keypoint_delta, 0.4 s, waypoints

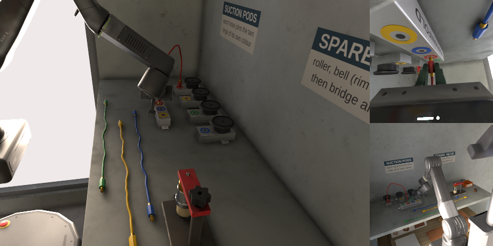R -76 419 918, 2 57 82, -100 0 2, 14. Base. Camera 483, 3 50 87, 100 -6 0

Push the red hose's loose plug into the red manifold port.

R499521500486500500514500499 B500500500
